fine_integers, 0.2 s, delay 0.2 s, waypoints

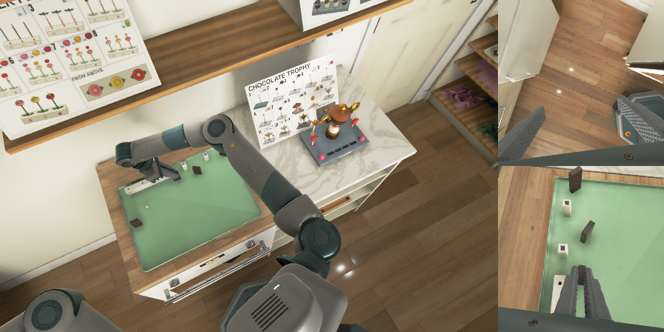R 679 -284 935, -25 -34 -91, -80 60 0, 11. L 560 555 1071, 0 0 -100, 0 -100 0, 128. Base. Camera 119 8 2063, 25 -38 -89, -85 -52 -2
67901,-28422,93495,12288,-24501,2693,1093,56009,55477,107083,-31413,10,38,12800,0,0,0

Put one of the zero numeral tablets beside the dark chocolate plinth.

65346,-29993,98495,12262,-24459,2707,746,55978,55452,107107,-31412,10,15,12800,27,20,9
